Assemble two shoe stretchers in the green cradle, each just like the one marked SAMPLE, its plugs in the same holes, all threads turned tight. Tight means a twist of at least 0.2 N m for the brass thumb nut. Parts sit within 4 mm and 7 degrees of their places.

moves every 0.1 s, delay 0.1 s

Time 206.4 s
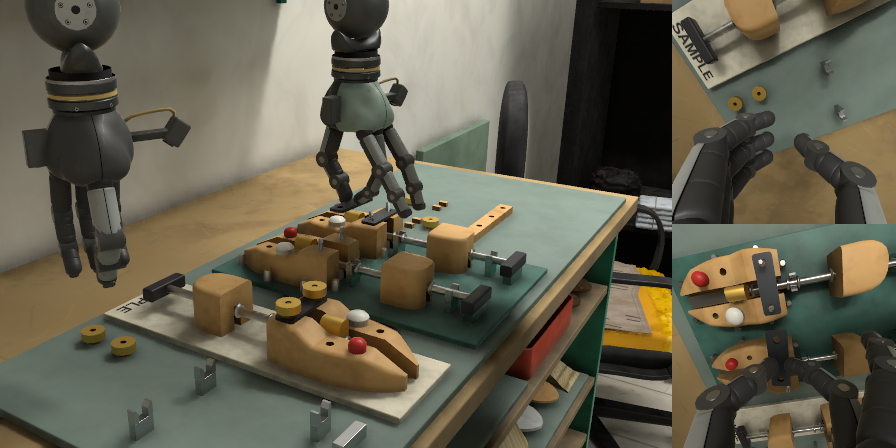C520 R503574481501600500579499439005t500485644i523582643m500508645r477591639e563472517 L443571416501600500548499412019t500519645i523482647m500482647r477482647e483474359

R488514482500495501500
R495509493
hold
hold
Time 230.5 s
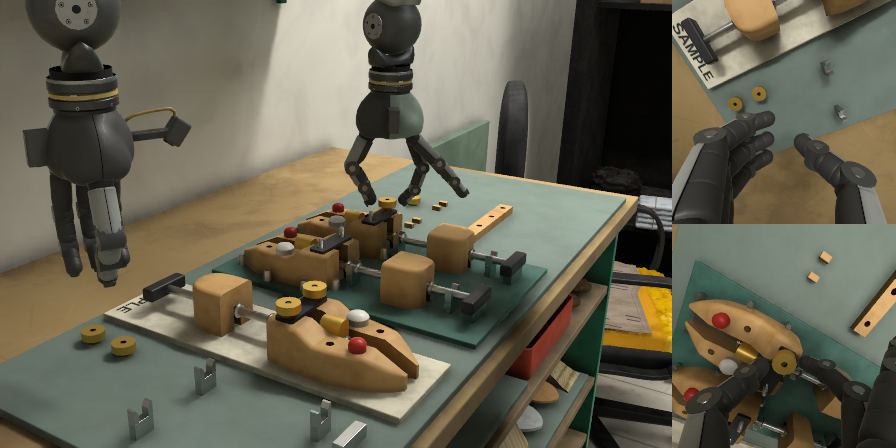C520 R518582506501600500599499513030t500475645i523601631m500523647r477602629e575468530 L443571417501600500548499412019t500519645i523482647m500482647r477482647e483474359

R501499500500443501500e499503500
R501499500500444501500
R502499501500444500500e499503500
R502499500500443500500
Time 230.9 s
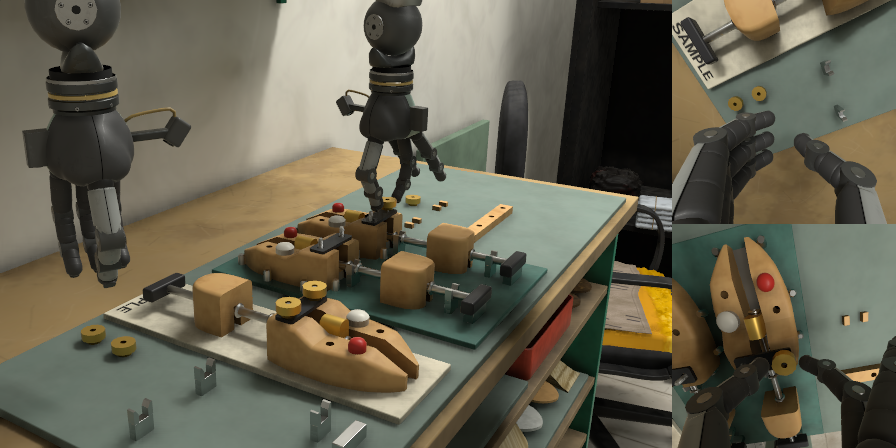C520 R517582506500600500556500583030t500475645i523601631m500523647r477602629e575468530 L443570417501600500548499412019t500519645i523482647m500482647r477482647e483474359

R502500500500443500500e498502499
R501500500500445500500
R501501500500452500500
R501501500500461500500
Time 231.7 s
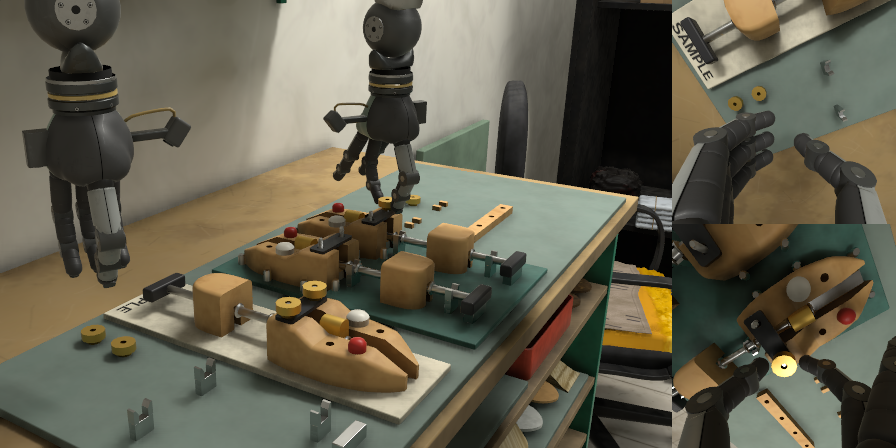C520 R518582506501600500451500587030t500475645i523601631m500523647r477602629e574465527 L443570417501600500548499412019t500519645i523482647m500482647r477482647e483474359

R501499501500502500500t500504500i500502498m500496500
R501499501500503500500t500505500m500495500
R502499500500505501500t500505500m500495500
R502499500500508501500t500501500m500495500
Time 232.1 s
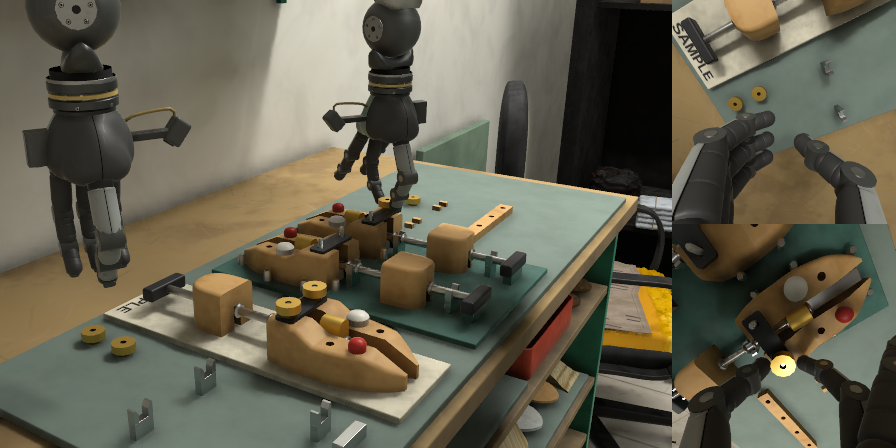C520 R517582506501600500454500589025t500478645i523600631m500520647r477602629e574465528 L443570417501600500548499412019t500519645i523482647m500482647r477482647e483474359

R502500500500516500500t500501499m500498499
R501500500499526500500t500505498i500501499m500492497r500498502
R501500500499539500500t500510497i500498502m500486495r500494505
R502499500500551500500t500511497i500494504m500483494
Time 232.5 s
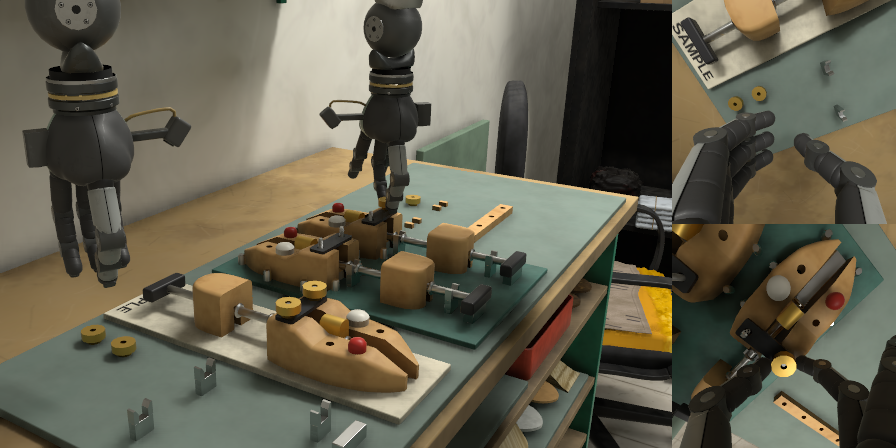C520 R517582506500600500484500599022t500479645i523600632m500518646r477602630e575467529 L443570417501600500548499412019t500519645i523482647m500482647r477482647e483474359

R502499500500557500500i500493506r500494505
R502499500500559500500i500493505r500494505
R502499500500559500500t500511496i500493504r500493505
R501499500500558500500i500493504r500493505
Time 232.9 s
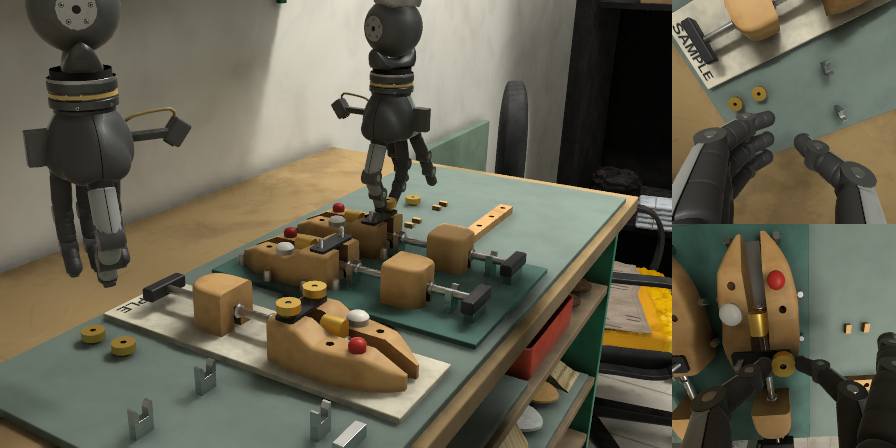C520 R518582506500600500563500578020t500480645i523593637m500517646r477595636e577474533 L443570417501600500548499412019t500519645i523482647m500482647r477482647e483474359

R501499500500558500500i500493504r500493504e500513502
R501499500500558500500i500493504r500493504
R502500500500558500500i500493504r500494504
R501500500500558500500i500494503r500494503e499507500
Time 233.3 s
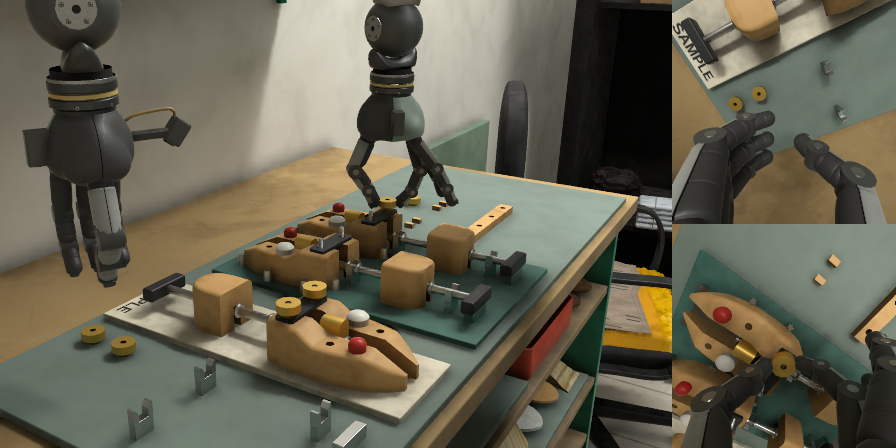C520 R518582506500600500600500502020t500480645i523584642m500518646r477586641e578480535 L443570417501600500548499412019t500519645i523482647m500482647r477482647e483474359

R501499501500557499500e498500499
R501499500500557500500t500510497i500496501m500484494r500498501e497497497
R501500500500558500500r500497501e498499498
R501499500500559500500e498499498
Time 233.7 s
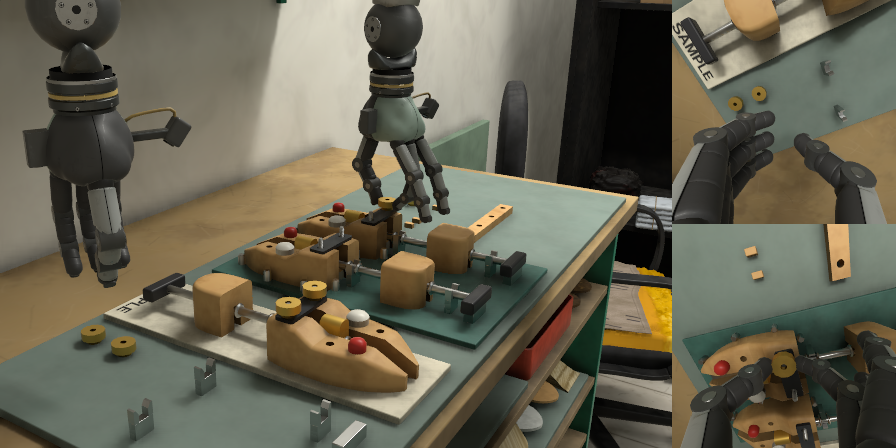C520 R518583506500600500567500425020t500480645i523578645m500518646r477582644e578481535 L443571417501600500548499412019t500519645i523482647m500482647r477482647e483475359

R501499500500559500500e498502499
R501499500500558500500r500498501e498504499
R502500501500558500500e499503500
R502500501500558500500e499500499
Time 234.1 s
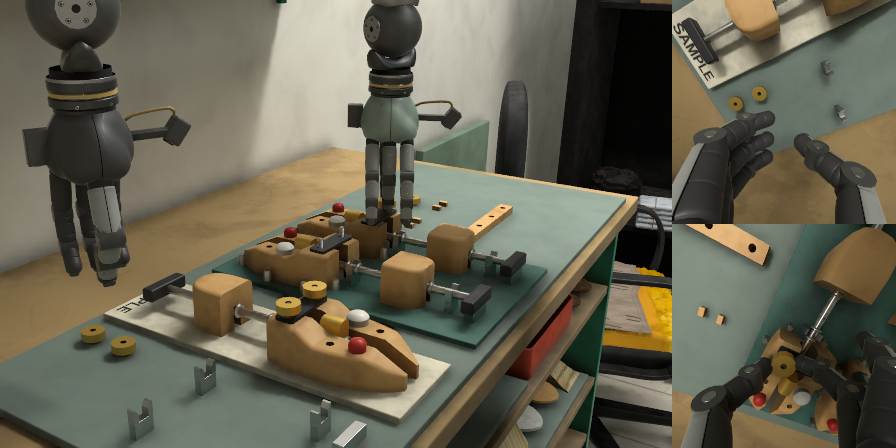C520 R517583506500600500486500401020t500480645i523577645m500518646r477579645e578481535 L443570417501600500548499412019t500519645i523482647m500482647r477482647e483474359

R502499500500559500500e498498498
R502499500500558500500
R501499500500558500500e499502500
R502500500500559500500e499502500
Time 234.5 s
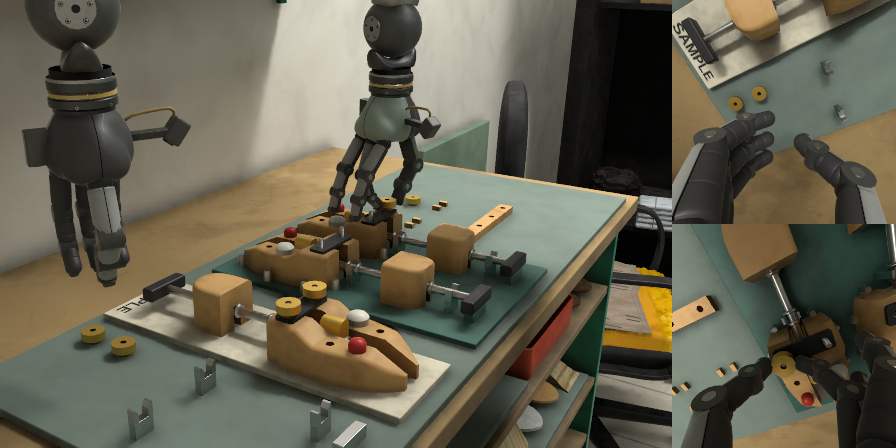C520 R518583506501600500415501448020t500480645i523577645m500518646r477578645e578482535 L443570417501600500548499412019t500519645i523482647m500482647r477482647e483474359

R502499500500559500500e497497497
R502499500500557500500
R501499500500549500500e500506501
R502499501499539500500
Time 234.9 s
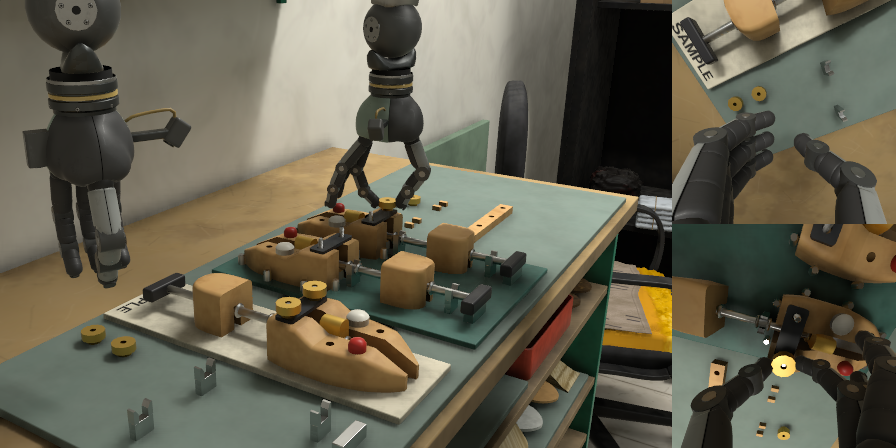C520 R518583506501600500404501529020t500480645i523577645m500518646r477578645e578482535 L443571417501600500548499412019t500519645i523482647m500482647r477482647e483475359

R502499501500523500500
hold
R501499500500501501500
hold
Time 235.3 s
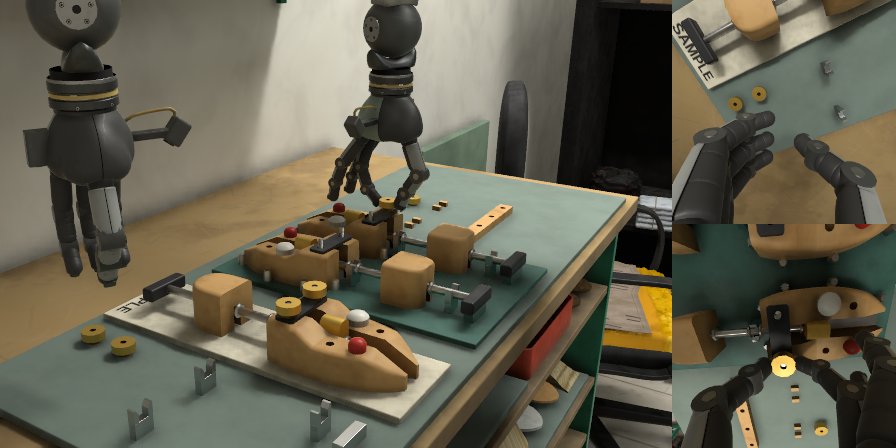C520 R518583506501600500416501555020t500480645i523577645m500517646r477578645e579484535 L443570417501600500548499412019t500519645i523482647m500482647r477482647e483475359

R501499500500500500500
hold
hold
R501499500500497500500t500508497m500488495
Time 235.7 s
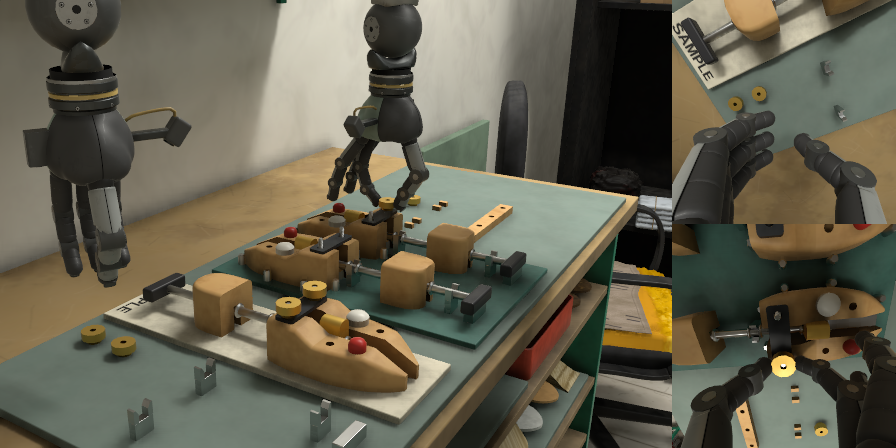C520 R518583506500600500417500555020t500480645i523577645m500517646r477578645e579484535 L443570417501600500548499412019t500519645i523482647m500482647r477482647e483475359

R501499500500491500500t500503499m500496499
R501498500500473500500t500499500m500501500
R501497500500454501500e496487495
R501497500500446501500t500499500m500501500
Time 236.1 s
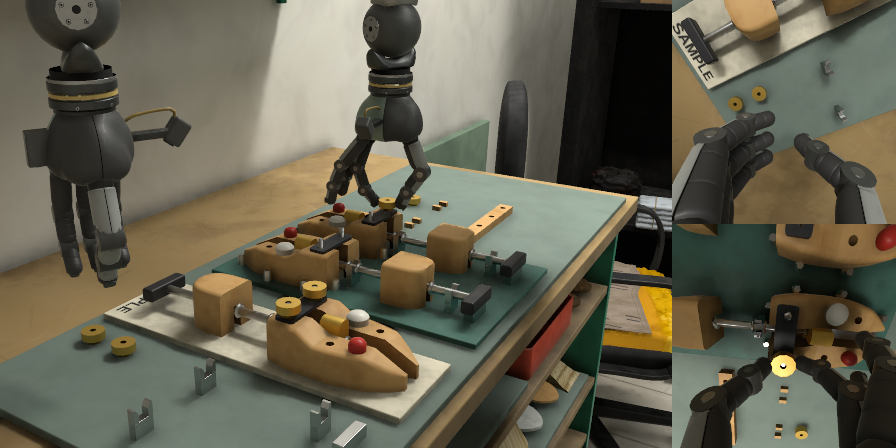C520 R517582506501600500404501529023t500478645i523577645m500519647r477578645e578483535 L443570417501600500548499412019t500519645i523482647m500482647r477482647e483475359

R502498500500444500500m500501500
R502499500500444500500t500497500i500503499m500503500r500503499
R502499500500445500500e495487494
R501499500500445500500
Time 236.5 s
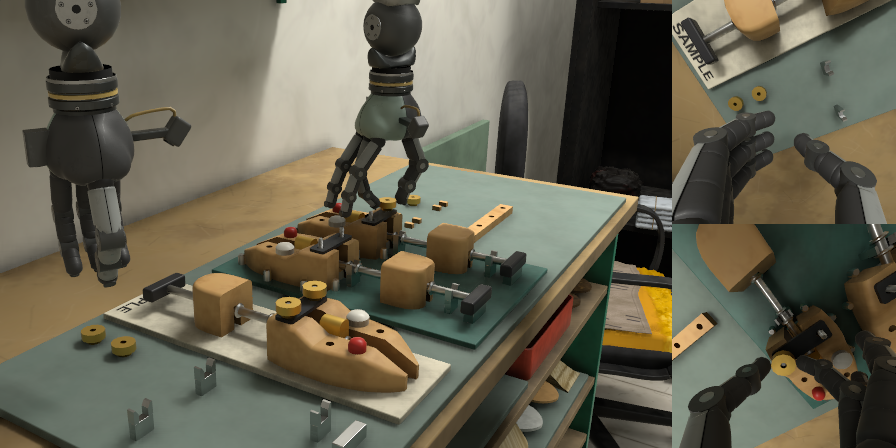C520 R518582506500600500415500448026t500477645i523578644m500521647r477579645e578477534 L443570417501600500548499412019t500519645i523482647m500482647r477482647e483475358

R502499500500444500500t500499500i500511494r500511494
R502500500500443500500i500514492m500501500r500513492e495486492
R502499500500445500500i500514492r500513492
R501499500500444501500i500511492r500510493e497492495
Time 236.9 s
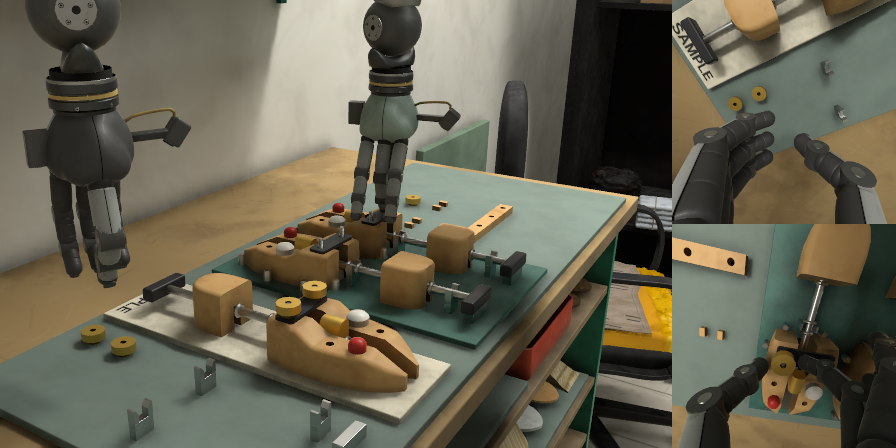C520 R518582506501600500481500402030t500475645i523589639m500522647r477590639e576471531 L443571417501600500548499412019t500519645i523482647m500482647r477482647e483475359

R502499500500444501500i500510493r500509493e498499498
R502500501500444500500i500508494e498502499
R502499501500443500500r500504496e498502499
R501499500500443500500i500502498r500504496e498503499
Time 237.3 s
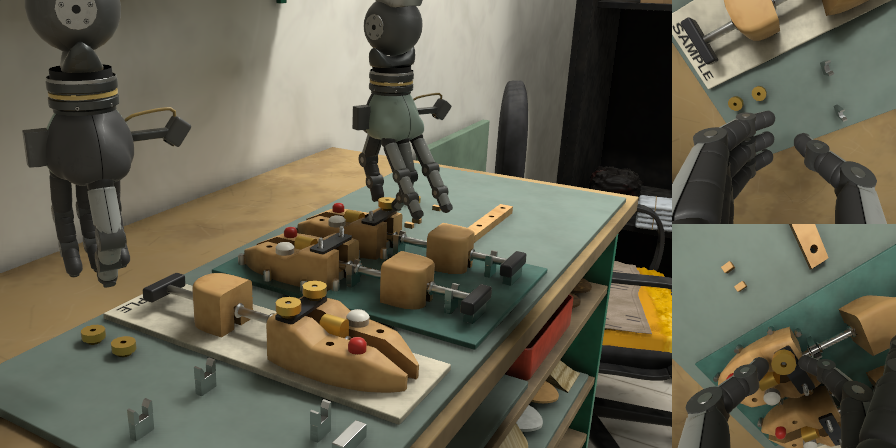C520 R518582506501600500561500420030t500475645i523602630m500523647r477599633e575468530 L443570417501600500548499412019t500519645i523482647m500482647r477482647e483474359

R501499500500444500500e499504500
R502500500500445500500
R502500500500444501500i500502498r500504496e498499498
R501499500500443501500e498502499
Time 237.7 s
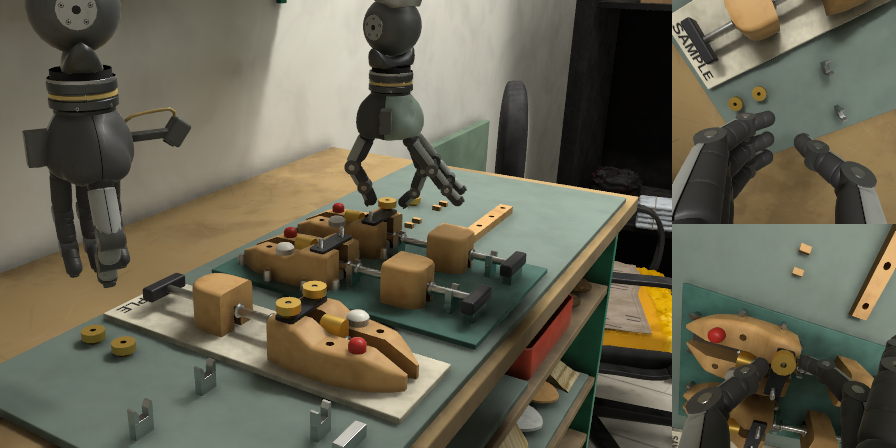C520 R518582506501600500600499492030t500475645i523600631m500523647r477598633e575468530 L443570417501600500548499412019t500519645i523482647m500482647r477482647e483475359

R502499500500444500500e498506500
R502499500500444500500
R501499500500443500500e498503499
R501499500500443501500i500503497r500504496
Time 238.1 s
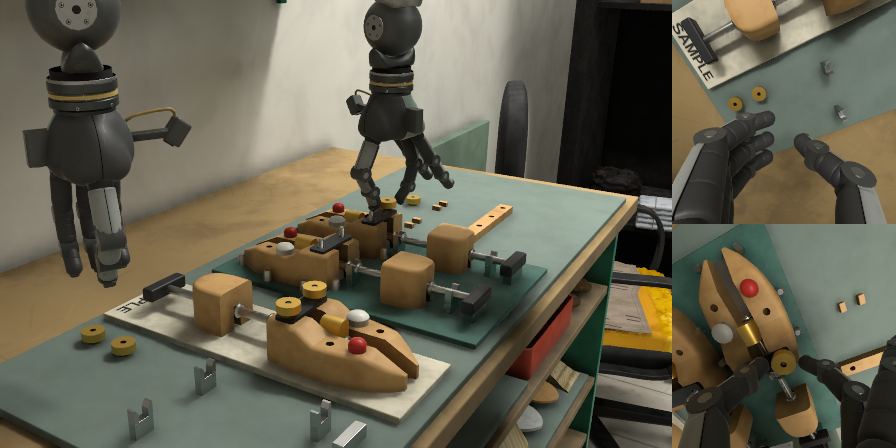C520 R518582506501600500573500569030t500475645i523600631m500523647r477598633e575468530 L443570417501600500548499412019t500519645i523482647m500482647r477482647e483475359

R502500500500443500500e499503500
R502500500500444500500
R501501500500446500500
R501500500500451500500
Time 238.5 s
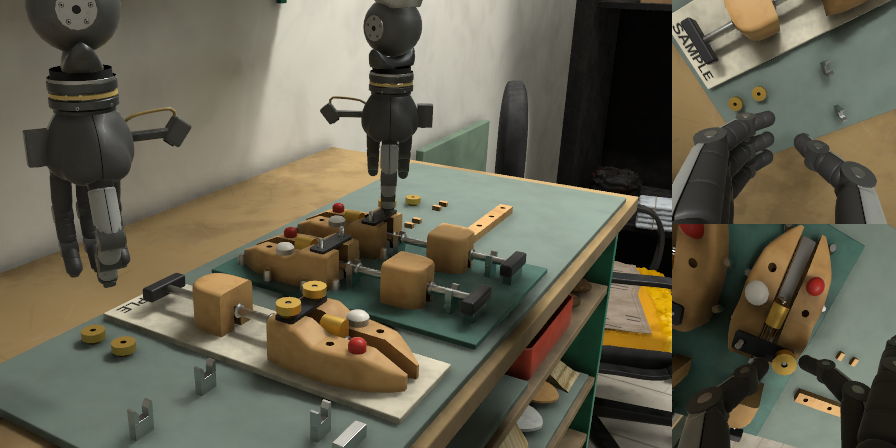C520 R518582506501600500497500600030t500475645i523600631m500523647r477597634e575468530 L443570417501600500548499412019t500519645i523482647m500482647r477482647e483475359

R501500500500462500500r500504496
R502500500500478500500
hold
hold
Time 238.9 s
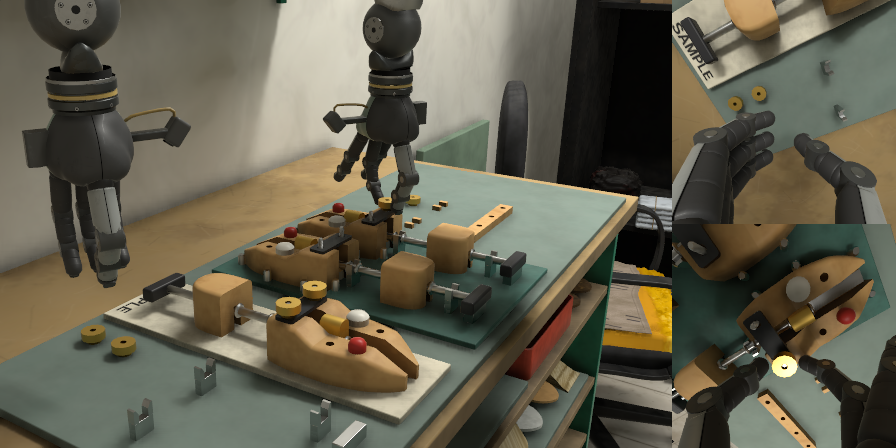C520 R518583506501600500451500587030t500475645i523600631m500523647r477597634e574464527 L443570416501600500548499412019t500519645i523482647m500482647r477482647e483475359

hold
R501500501500502501500t500504500i500502498m500496500r500505495
R501500501500503501500t500506500m500494500
R502499500499505500500
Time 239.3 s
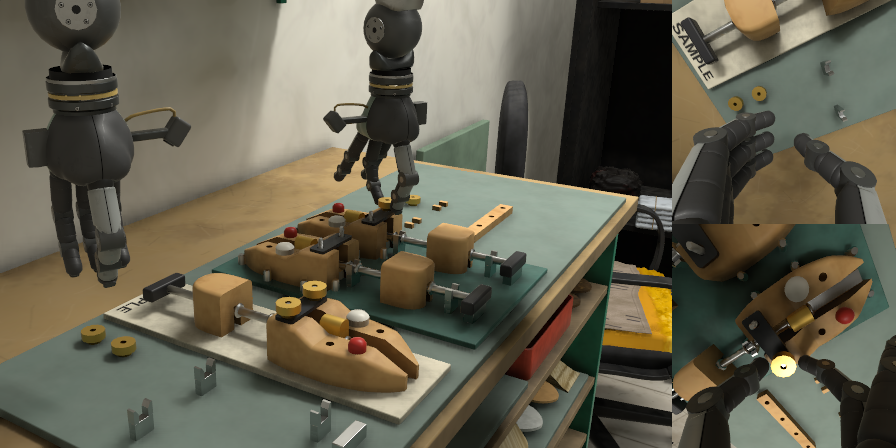C520 R517583506500600500453500588027t500476645i523600632m500521647r477597634e574465527 L443570417501600500548499412019t500519645i523482647m500482647r477482647e483474359

R502499500500508500500t500503500m500494500
R501499501500516500500t500503499m500495498
R501499500500525500500t500507497i500501499m500489496r500503497
R502499500500540500500t500511496i500498502m500484493r500499500
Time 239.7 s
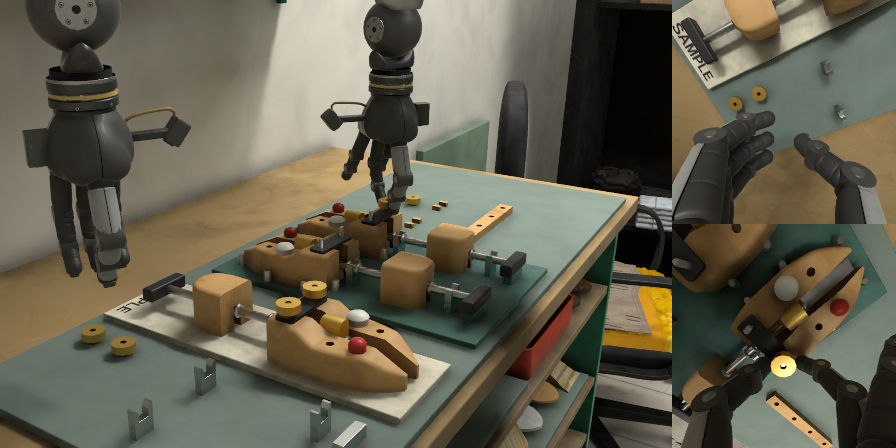C520 R517583506500600500470500595023t500478646i523599632m500519647r477598634e574466528 L443570417501600500548499412019t500519645i523482647m500482647r477482647e483475359

R502499500500552500500t500512495i500495504m500483493r500496503
R502499501500557500500t500512496i500493505m500483493r500495503e503514507
R502499500500558500500i500493505r500497502
R501499500500558501500i500494504r500499501
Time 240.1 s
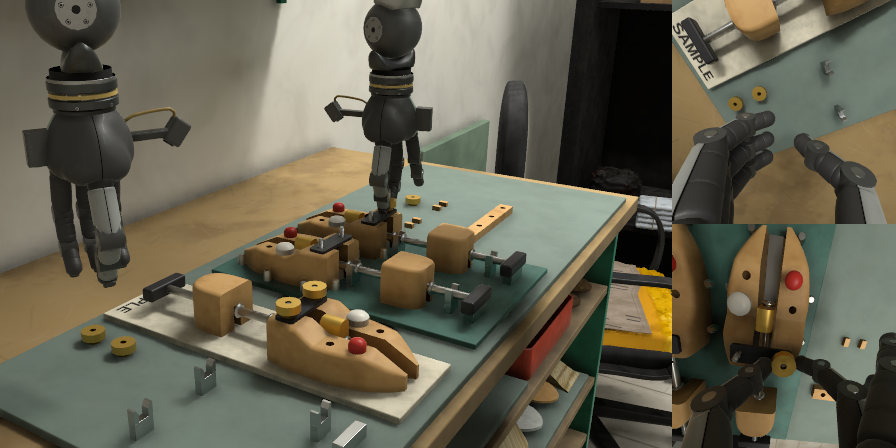C520 R518583506501600500545500590020t500480645i523593637m500518647r477590639e576471531 L443570417501600500548499412019t500519645i523482647m500482647r477482647e483474359

R501500500500558500500i500493504r500501499
R502499500500558500500
R501499500500557500500i500494503r500501499e501513503
R501499500500558500500i500494503
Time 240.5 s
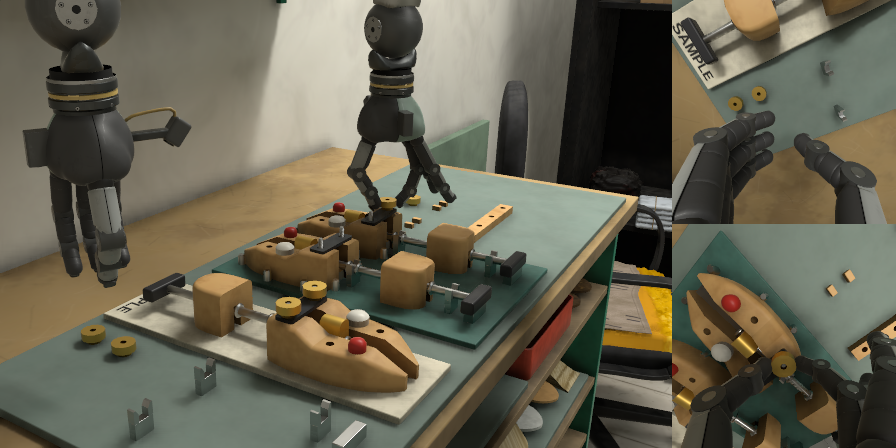C520 R518583506500600500597500524020t500480645i523586641m500518647r477586642e578478534 L443570417501600500548499412019t500519645i523482647m500482647r477482647e483474359

R502499500500559500500
R502500500500559500500i500495503e500505501
R501499500500558500500e498500499
R501499500500558500500e497497497
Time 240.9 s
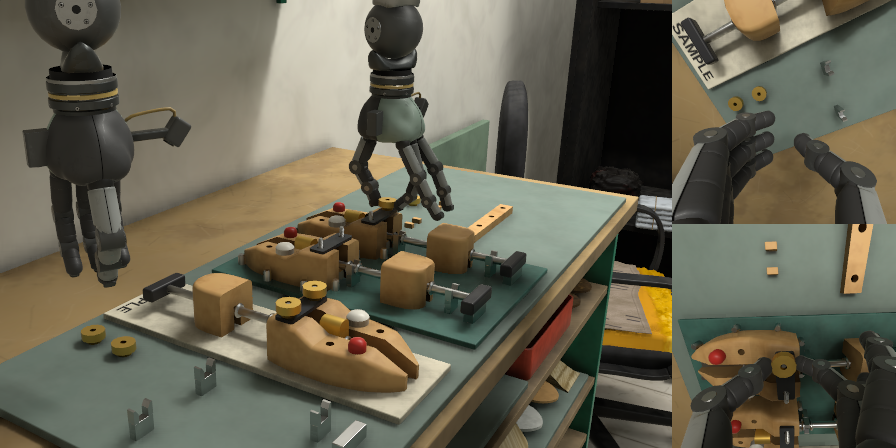C520 R518583506500600500580500441020t500480645i523580644m500518647r477585643e579482535 L443570417501600500548499412019t500519645i523482647m500482647r477482647e483474359

R501500500500558500500
R501499500500558500500e499503500
R502499500499559500500e498500498
R502499500500558500500e497498497
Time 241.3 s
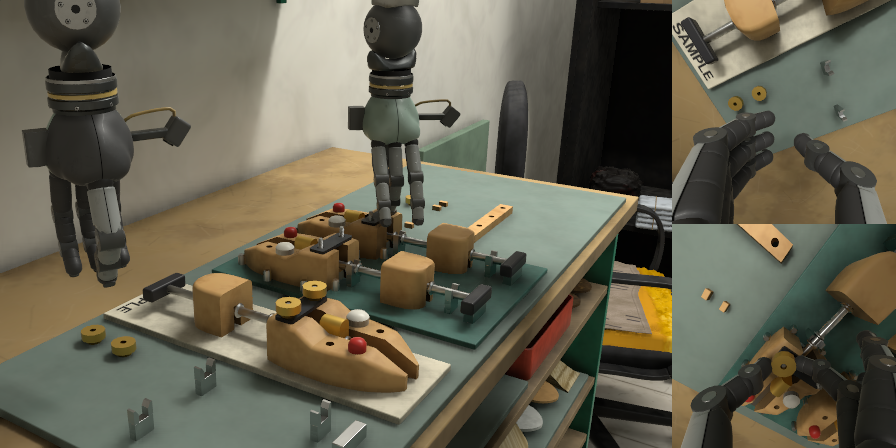C520 R517583506500600500507500400020t500480645i523579645m500518647r477585643e578482535 L443570417501600500548499412019t500519645i523482647m500482647r477482647e483474359

R502499500500558500500e498500498
R501498500500559500500
R502499500500558500500e499502500
R502499500500559500500e499500500
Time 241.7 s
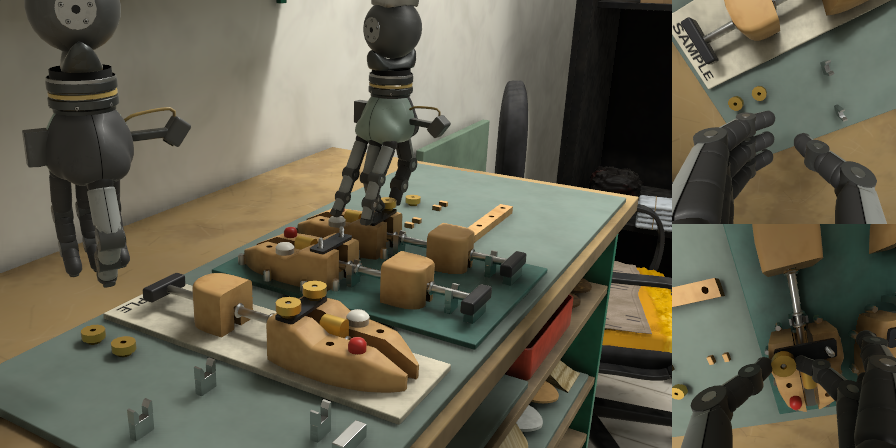C520 R517583506500600500428500430020t500480645i523579645m500518647r477585643e578482535 L443570417501600500548499412019t500519645i523482647m500482647r477482647e483475359

R501499500500559500500e497497497
R502500500500559500500
R501498500500557500500e501508502
R501499501500549500500
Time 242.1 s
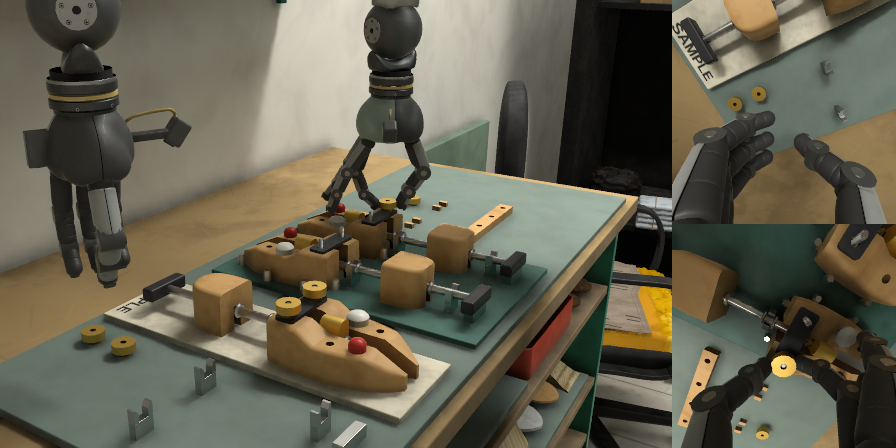C520 R518583506500600500401500511020t500480645i523579645m500518647r477585643e578483535 L443570417501600500548499412019t500519645i523482647m500482647r477482647e483475359

R501499500500539500500e498503499
R502499500500522500500
hold
R502500500500501500500
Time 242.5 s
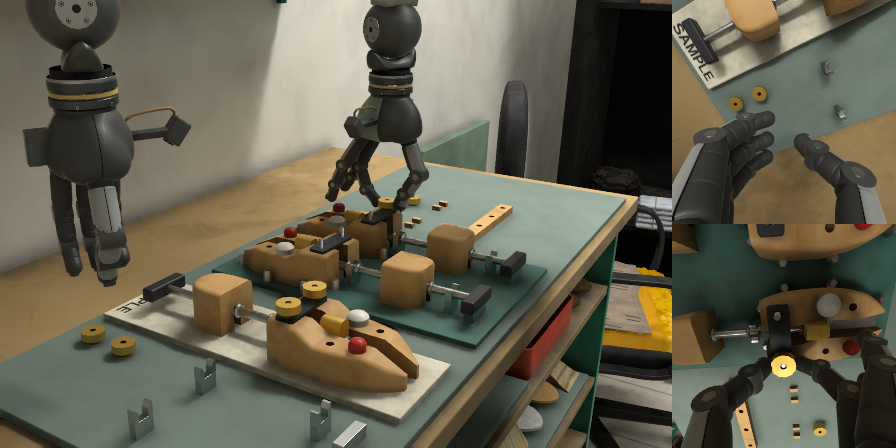C520 R518583506501600500416500555020t500480645i523579645m500518646r477585643e579484535 L443570417501600500548499412019t500519645i523482647m500482647r477482647e483474359

hold
Rt500509497m500487495r500503498
R502499500500497501500t500503499m500496499r500501499
R502499500500491501500t500499500m500501500r500501500
R501498500500472500500
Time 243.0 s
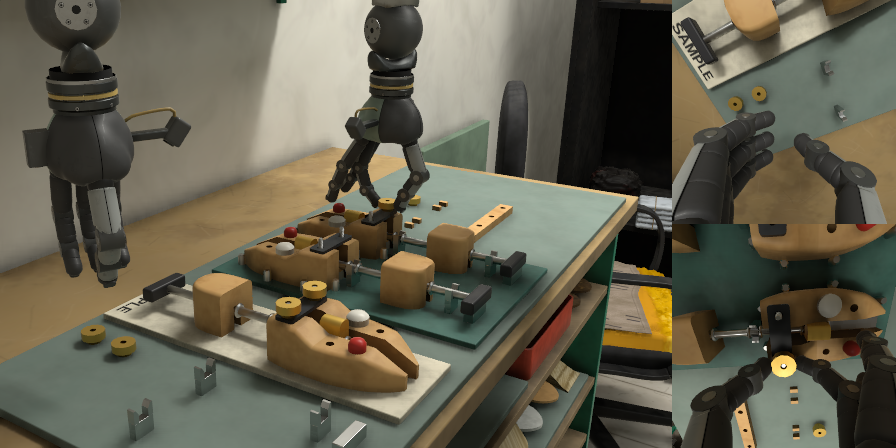C520 R518583506500600500415500552022t500479645i523579645m500519647r477583644e579484536 L443570417501600500548499412019t500519645i523482647m500482647r477482647e483474359

R501497500500453500500t500499500r500502499e496487496
R501497500500444500500t500499500m500500499
R501497500500442500500t500497500i500503498m500503500r500503498
R502498500500441500500t500496500m500504500r500502499e496485494
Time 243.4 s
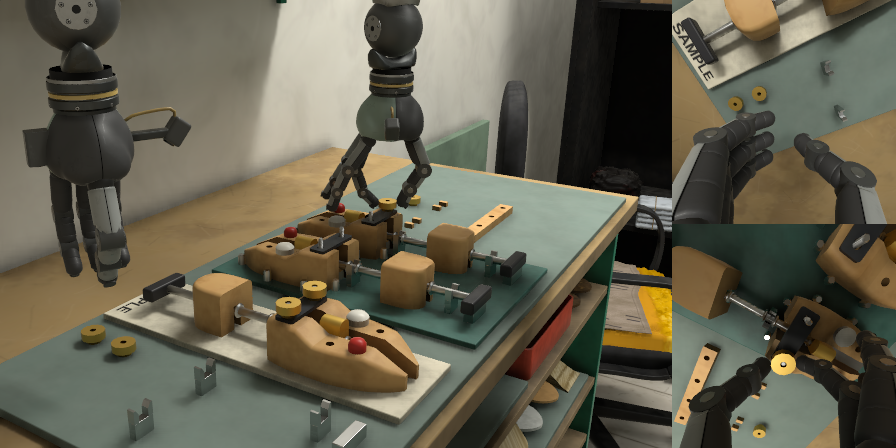C520 R517582506500600500401500486025t500478645i523579645m500520647r477585642e578480535 L443570417501600500548499412019t500519645i523482647m500482647r477482647e483474359

R502499500500441500500t500497500i500504498r500503498
R502499500500441500500t500499500i500512493m500502500r500510493
R501499500500442501500i500514492r500509494
R501499500500442501500i500513491r500512491e494487492
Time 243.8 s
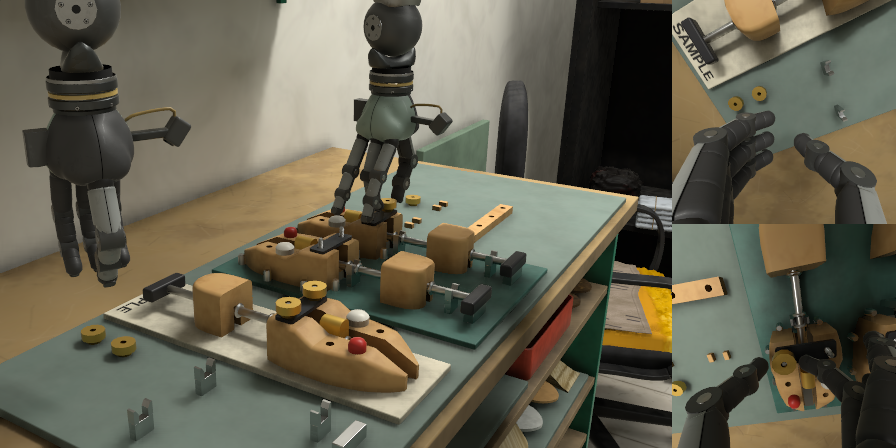C520 R518582506500600500448500415031t500475645i523587641m500523647r477590639e577474532 L443570417501600500548499412019t500519645i523482647m500482647r477482647e483475359

R502499500501443500500i500511492r500509492
R502499500501443500500i500505496r500507494
R502500500500442500500i500508493e497494495
R501499500500442500500i500504496
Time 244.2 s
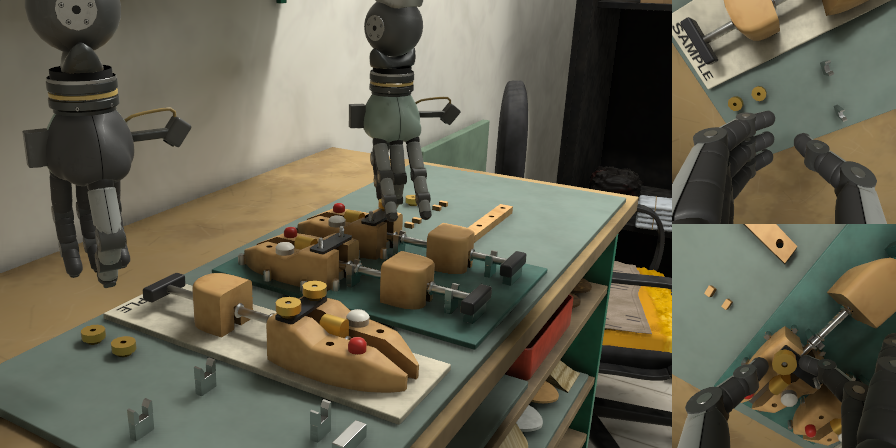C520 R518582506500600500531500405031t500475645i523598633m500523647r477598633e575468530 L443571417501600500548499412019t500519645i523482647m500482647r477482647e483474359

R501499501500441500500i500504497r500504496e498500498
R502499500500442500500i500504497e500506502
R502500500500442500500
R501499500500442501500i500502498r500504496e498502499
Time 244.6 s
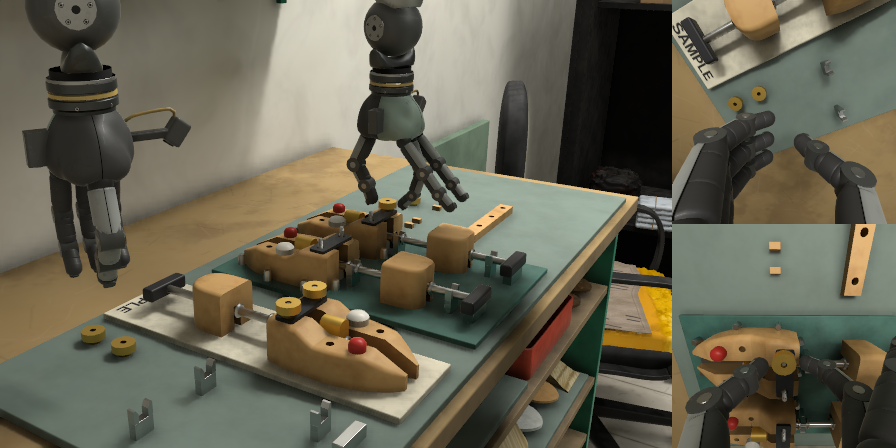C520 R518582506501600500593499462031t500475645i523602630m500523647r477599632e575467529 L443570417501600500548499412019t500519645i523482647m500482647r477482647e483475359

R501499500500442501500r500504496e499502500
R502500501500443500500e499503500
R502499500500442500500e498502499
R502500500500442500500e498500498
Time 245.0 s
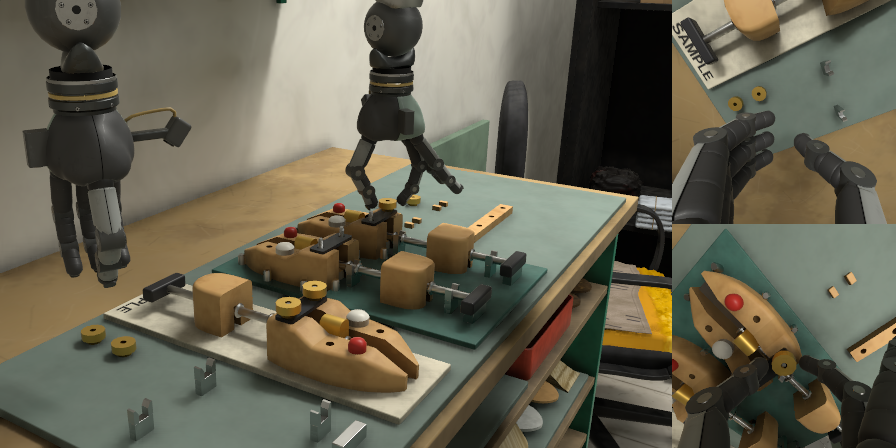C520 R518582506500600500588500547031t500475645i523601631m500523647r477599632e575467529 L443570417501600500548499412019t500519645i523482647m500482647r477482647e483475359

R501500500500443501500e498500498
R501501500500450501500e499509502
R502501500500461500500e500511504
R502501501500478500500
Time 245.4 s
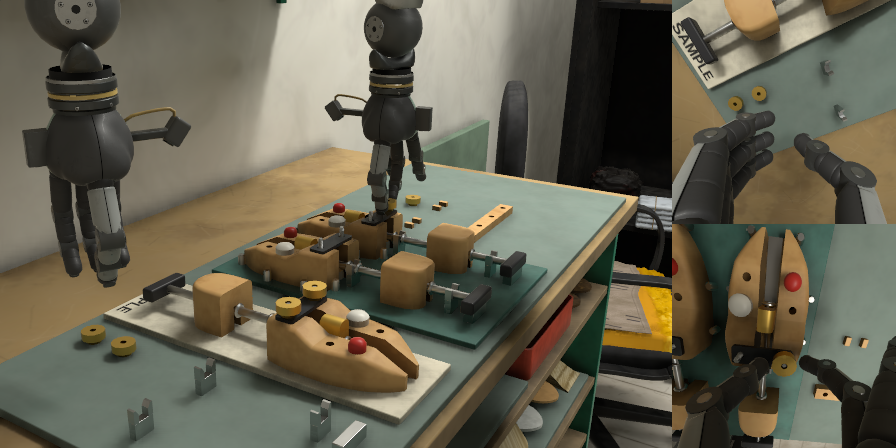C520 R518583506500600500530500595031t500475645i523601631m500523647r477599632e575468529 L443570416501600500548499412019t500519645i523482647m500482647r477482647e483474359

hold
hold
hold
R502499499500501500500t500504500i500502498m500496500r500503497
R502499499500503500500t500506500m500495500
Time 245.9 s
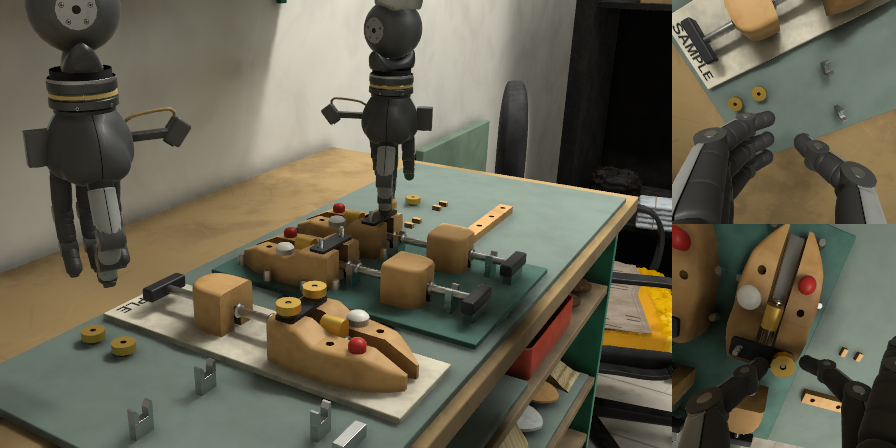C520 R518583506500600500518500598031t500475645i523601631m500523647r477599632e575469530 L443570417501600500548499412019t500519645i523482647m500482647r477482647e483474359

R501499500500505500500m500495500
R501499500500508500500t500506500m500495500
R502499500500516500500t500502499m500498499
R502499500500526500500t500505498i500501499m500492497r500503497
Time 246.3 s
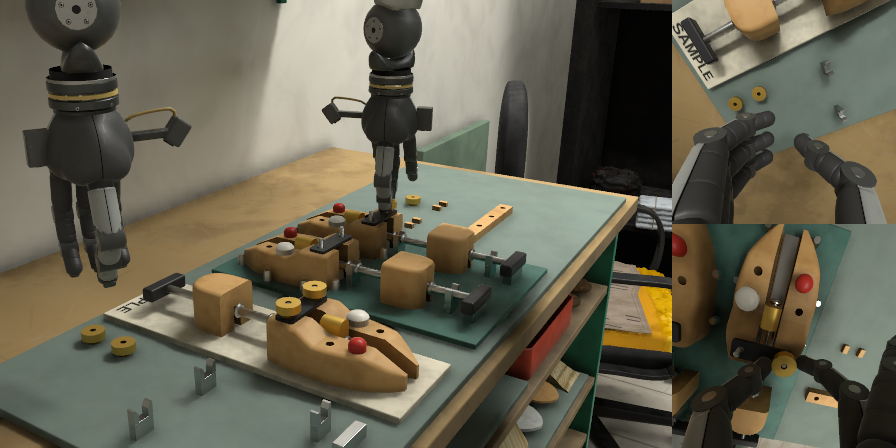C520 R518583506500600500525500597023t500479646i523600631m500520647r477598633e575469530 L443570417501600500548499412019t500519645i523482647m500482647r477482647e483474359

R502499500500538500500t500509496i500498502m500486494r500499500
R501499501500547500500t500511496i500494505m500483494r500496503
R501499500500552500500i500493506r500495504
R502499500500552500500i500493505r500496503
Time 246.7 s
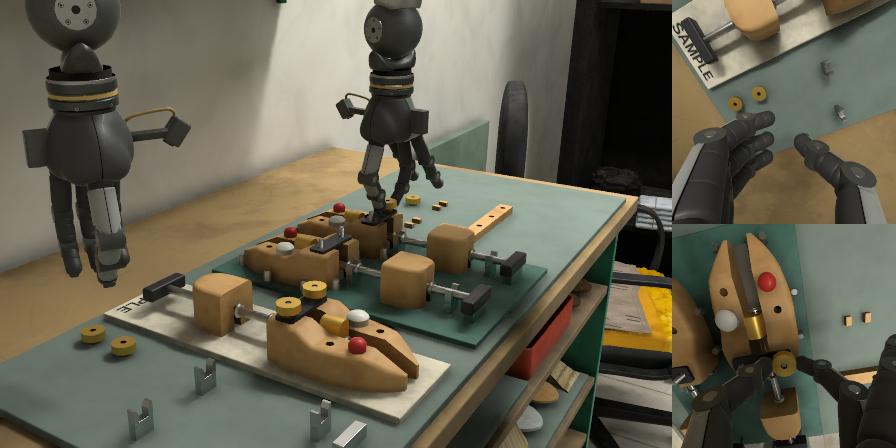C520 R518583506500600500571500571020t500480645i523598633m500518646r477594636e577474532 L443570417501600500548499412019t500519645i523482647m500482647r477482647e483474359

R502499500500553500500i500494504
R501499500500552500500i500496503r500498501e500510501
R501499500500553500500i500494504
R501499500500552500500
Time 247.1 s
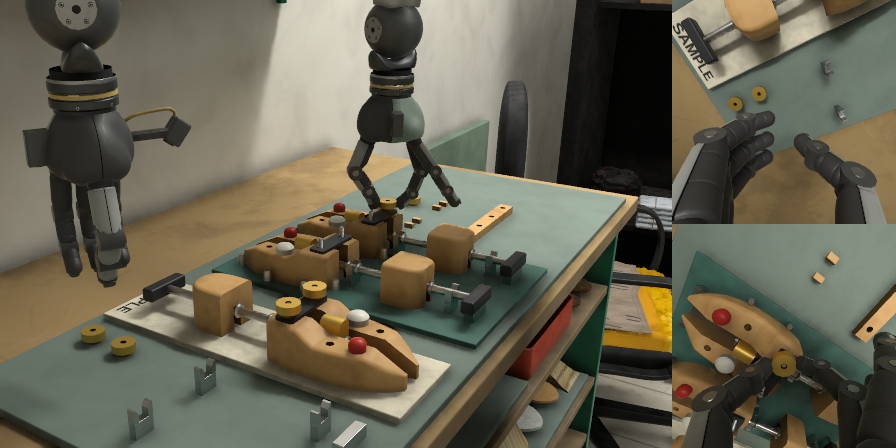C520 R518583506500600500600500500020t500480645i523591639m500518646r477590639e578479534 L443570417501600500548499412019t500519645i523482647m500482647r477482647e483475359

R501499500500553500500i500498501r500496502e499507500
R502499500500552500500i500499500r500495503e498501499
R501499500500553500500e498501499
R501500500500552500500i500497501r500495503e497499497
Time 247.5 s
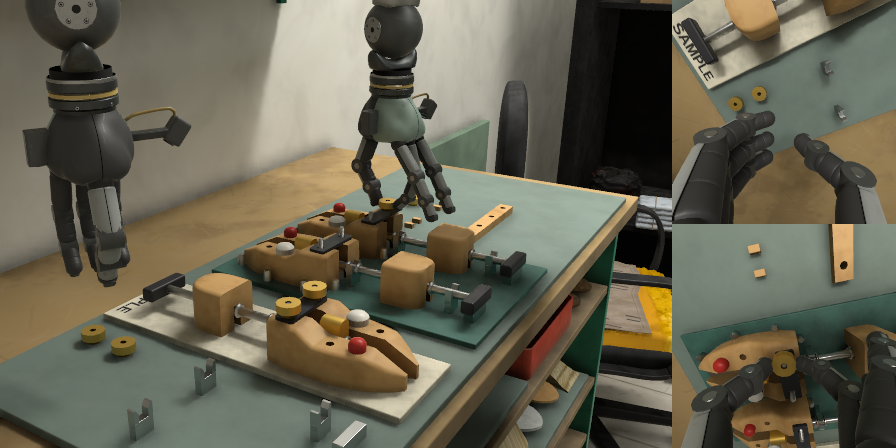C520 R518583506500600500570500429020t500480645i523586641m500518646r477586641e578482535 L443570417501600500548499412019t500519645i523482647m500482647r477482647e483474359

R501500499500552500500i500495502
R501498500500553500500e498499498
R502499501500553500500i500494503r500499500
R502499500500552500500e499500500
